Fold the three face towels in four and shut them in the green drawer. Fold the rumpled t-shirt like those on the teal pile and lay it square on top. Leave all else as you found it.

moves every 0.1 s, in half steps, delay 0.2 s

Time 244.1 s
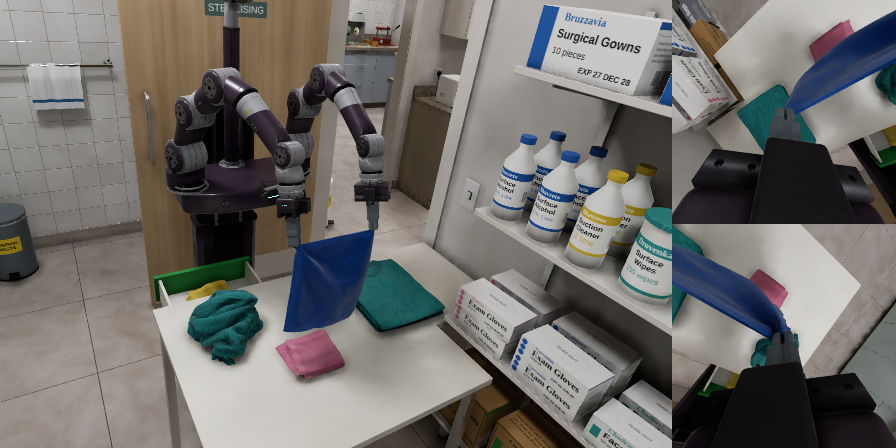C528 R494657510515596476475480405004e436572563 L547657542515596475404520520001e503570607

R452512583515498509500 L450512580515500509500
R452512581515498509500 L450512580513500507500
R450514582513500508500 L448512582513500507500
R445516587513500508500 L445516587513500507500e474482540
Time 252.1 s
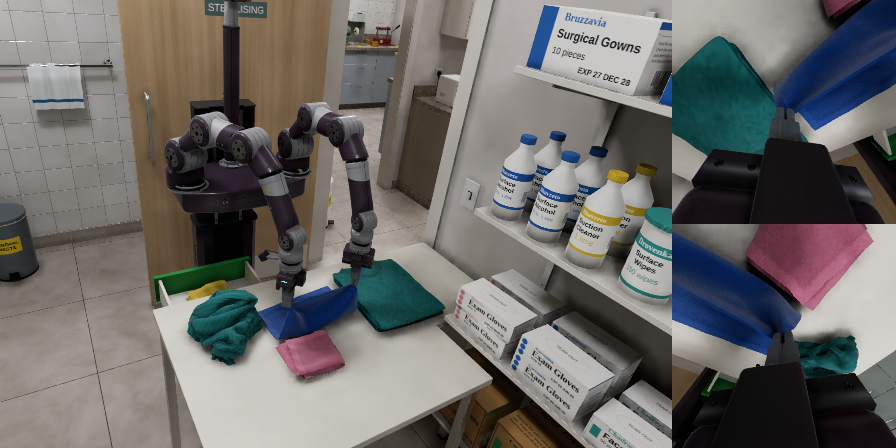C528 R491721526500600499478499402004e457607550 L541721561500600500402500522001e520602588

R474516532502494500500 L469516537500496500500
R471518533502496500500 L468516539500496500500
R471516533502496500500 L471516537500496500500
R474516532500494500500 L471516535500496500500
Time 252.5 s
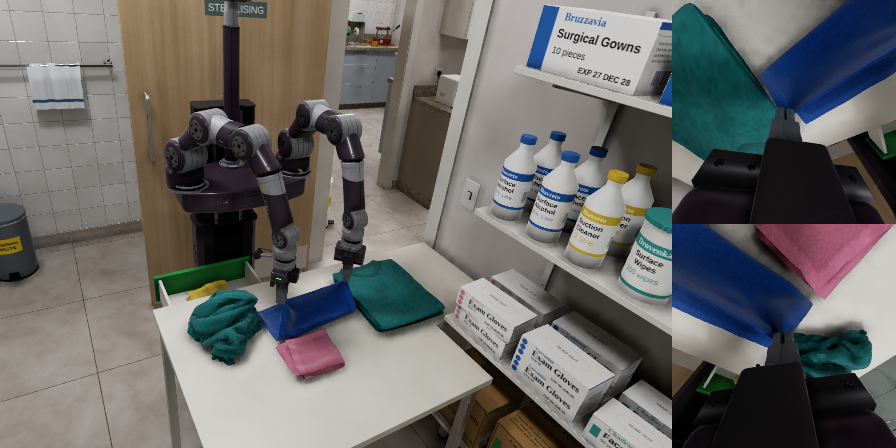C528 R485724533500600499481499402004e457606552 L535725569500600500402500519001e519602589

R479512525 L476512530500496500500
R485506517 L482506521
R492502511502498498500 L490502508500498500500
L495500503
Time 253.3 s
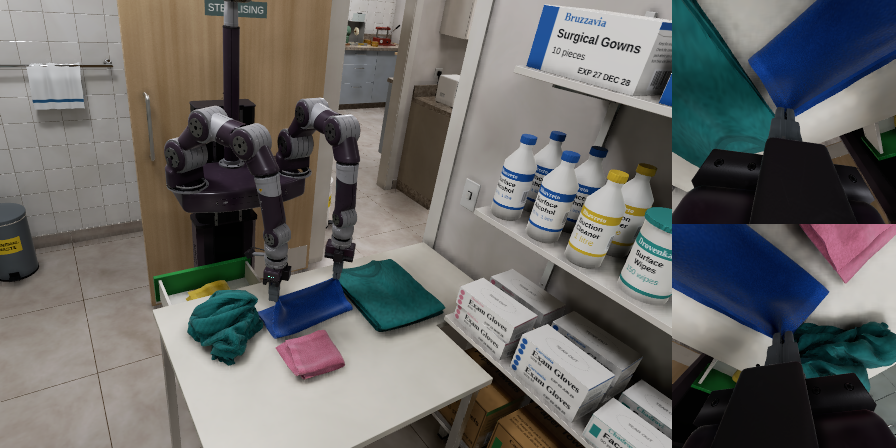C528 R480728539501600500485500401004e457607554 L529728576500600500401500515001e519603589

R491510506 L488512510500498500500
R486518510500496500500 L483518515500496500500
R481522513 L478522518500496500500
R481524513500496500500 L478524518500496500500
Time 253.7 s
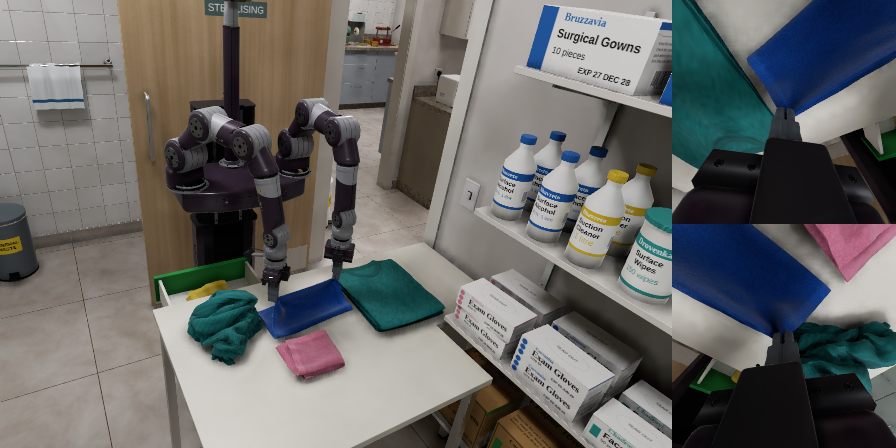C528 R479730540500600500485500401004e457607554 L528730577500600500401500515001e519604589

R481526513500496500500 L480526519
R484528511500496500500 L483528515500498500500
R486530512 L485530514e505528487
R490530510 L488530512e509530485
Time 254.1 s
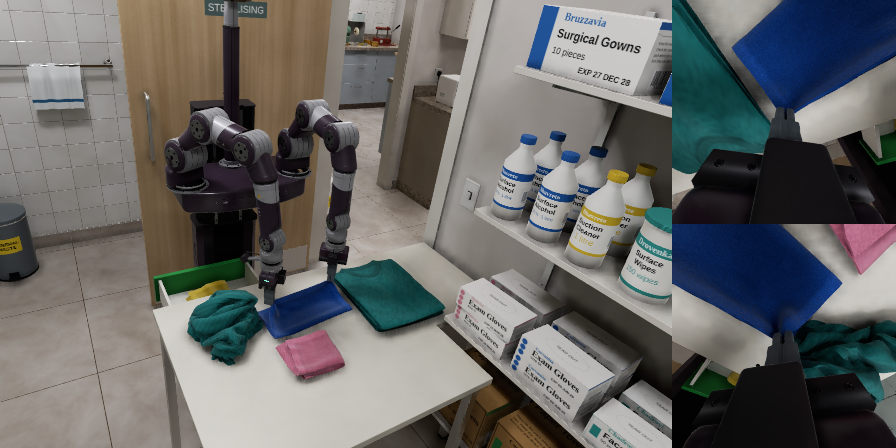C528 R476736543500600500488500401004e458613554 L523736581500600500401500512001e518610587

R490528508 L490530512
R491522506 L492524509
R493516507 L493516507
L495508505
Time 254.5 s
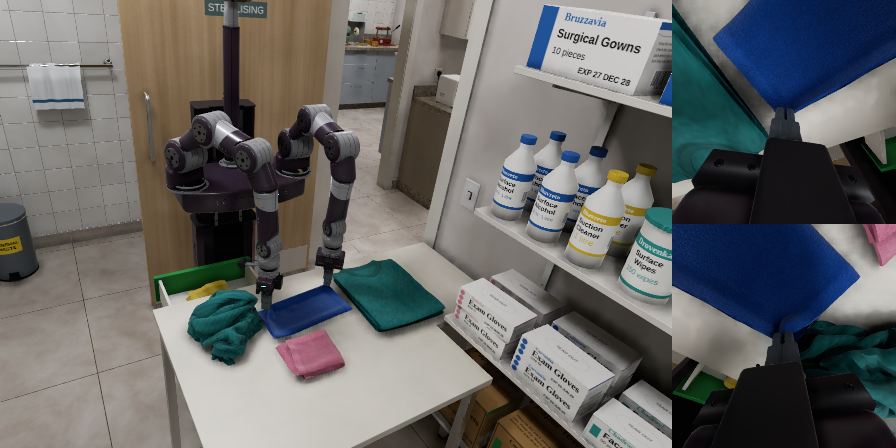C528 R474743544500600500489500401004e459618553 L521743584500600500401500512001e520617585

hold
hold
hold
hold
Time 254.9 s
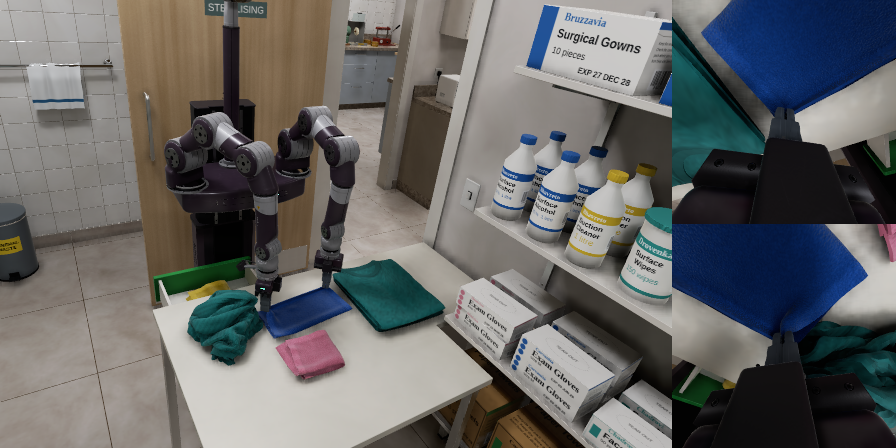C528 R473744545500600500489500401004e459619553 L521745584500600500401500512001e520618585

R498500502500500500526 L498498500500500500528
hold
hold
hold
hold
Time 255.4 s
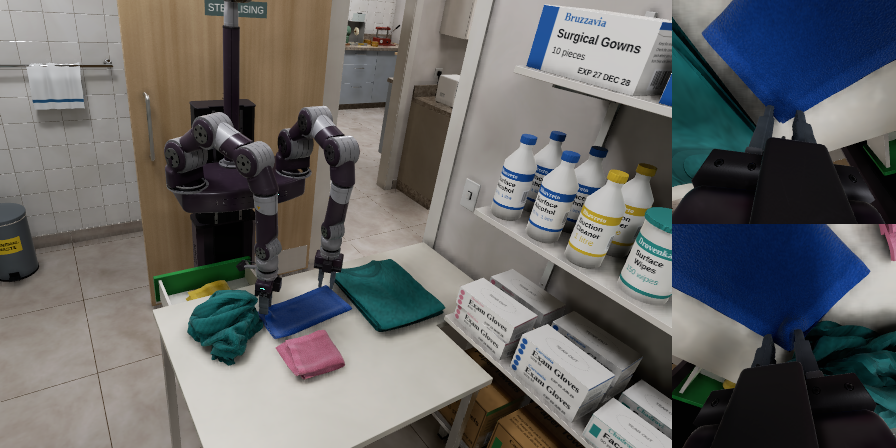C528 R473744545500600500489500401030e459619553 L521745584500600500401500512029e520618585

hold
R498490502 L498488502
R498482502 L497480504
R496474501 L497472506
R495468503 L499466506500498498500
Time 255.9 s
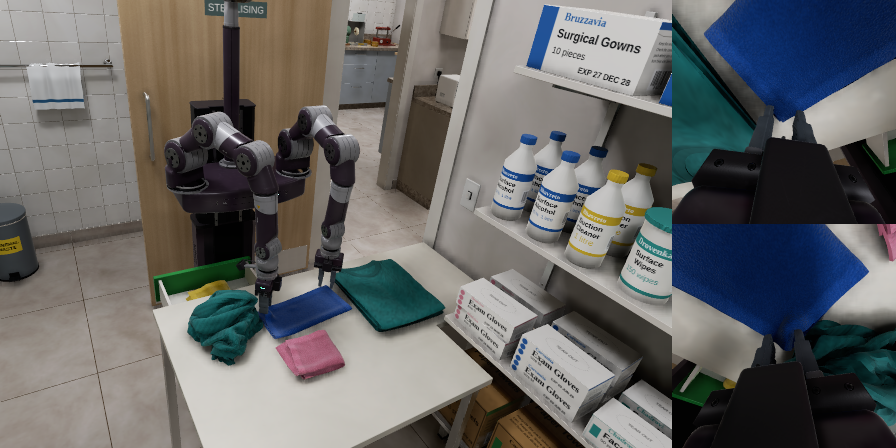C528 R473743545500600500489500401030e459618554 L521743584500600500401500512029e520617585

R496460501 L499462504500496498500
R494456499500502500500 L500462502500494500500
R493446495502504502500 L503458496500486500500
R491434492502506502500 L508454491500478500500
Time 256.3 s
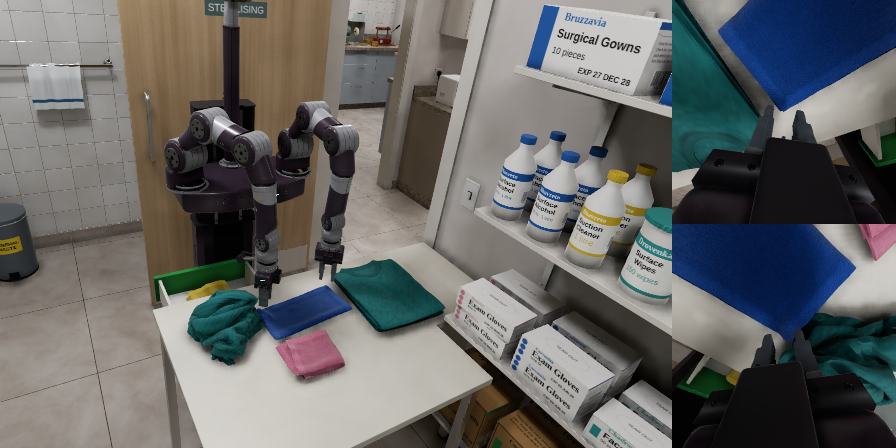C528 R472734545500600499488500401030e457610555 L521735585500600500400500509029e518608588

R490430488500508500500 L510458488500474500500
R489432484500508500500 L511466486500474500500
R485442481500508500500 L509478485500472500500
R480452476500510500500 L507486485500470500500
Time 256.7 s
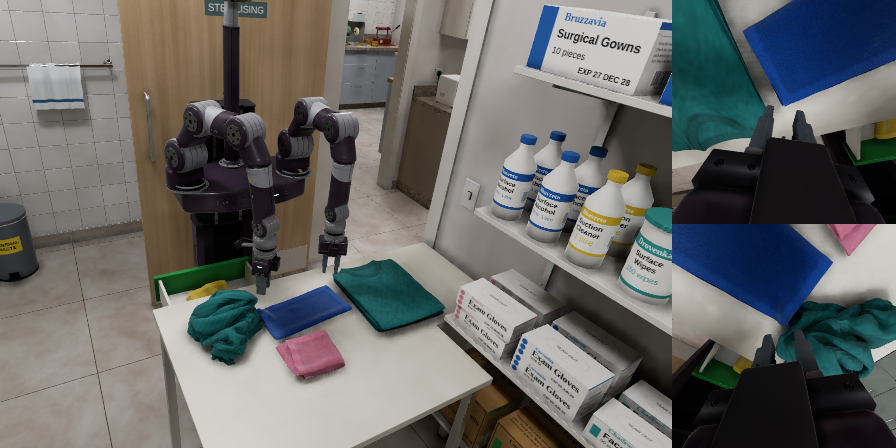C528 R471720542500600500483500401030e451597556 L523726582500600500400500491029e518600589

R477458473500508502500 L505492485502470500500
R471462470500508502500 L505494485500470500500
R467464467500508500500 L505494485500468500500
R466464465500508500500 L505494483500468500500
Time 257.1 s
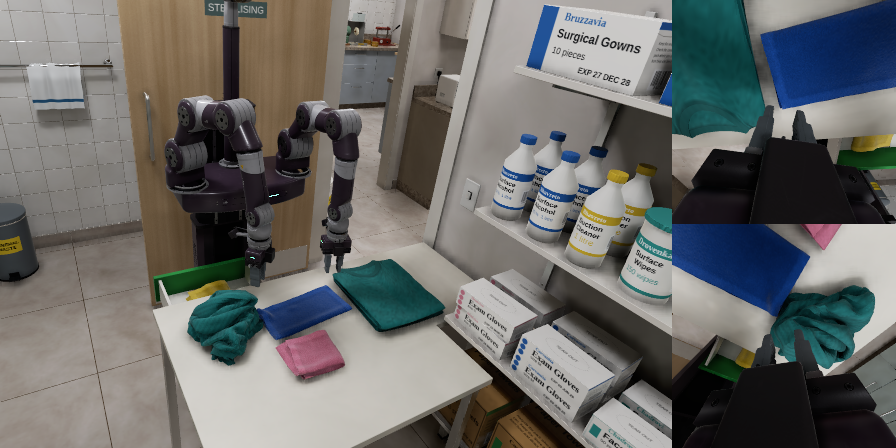C528 R466711536500600500477500403030e444589554 L525725579500600500405500468029e519598586

R466466465500508500500 L505494483500470498500
R468468465500508502500 L505494483500470498500
R475474473500508502500 L505496487500476500500
R481482482 L503498494500484500500
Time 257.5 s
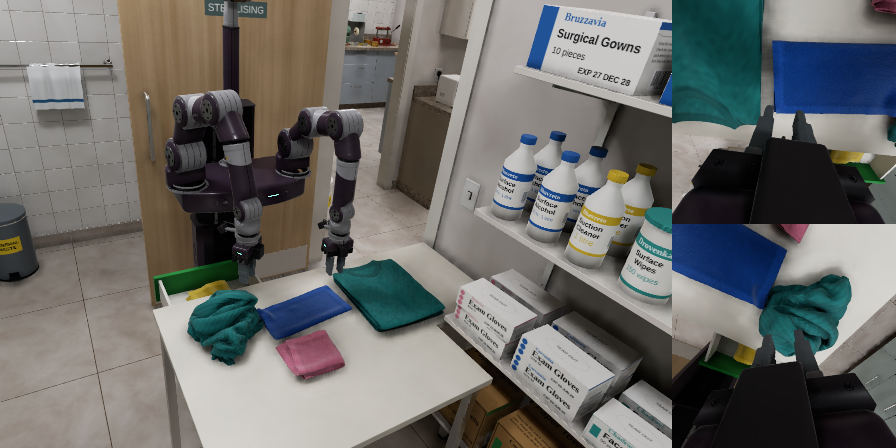C528 R459703529500600500471500404030e436584552 L526723575500600500415500447029e520597583

R489488494500502500500 L500498500500492500500
R496494499 L500498500
Le506498489
hold
